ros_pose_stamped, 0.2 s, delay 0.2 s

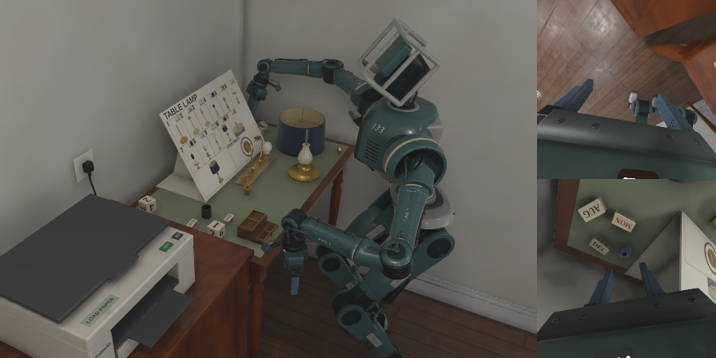R 438 -676 837, 30 6 -95, -19 98 0, 45. L 418 301 740, 0 1 -100, 0 -100 -1, 110. Base. Camera 696 1528 1885, -13 -83 -54, -99 13 4
right_pose: {position: {x: 0.4376, y: -0.6757, z: 0.8367}, orientation: {x: -0.094, y: 0.984, z: 0.015, w: 0.153}}
right_gripper: {position: 0.0450}
left_pose: {position: {x: 0.4185, y: 0.3015, z: 0.7404}, orientation: {x: -1.000, y: 0.000, z: 0.001, w: 0.003}}
left_gripper: {position: 0.1100}
base: {forward: 0.0000, left: 0.0000, turn_left: 0.000}

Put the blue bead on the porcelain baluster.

right_pose: {position: {x: 0.4455, y: -0.6793, z: 0.7939}, orientation: {x: -0.096, y: 0.983, z: 0.011, w: 0.157}}
left_pose: {position: {x: 0.4185, y: 0.3016, z: 0.7402}, orientation: {x: -1.000, y: 0.000, z: 0.001, w: 0.003}}
base: {forward: -0.0001, left: -0.0001, turn_left: 0.000}
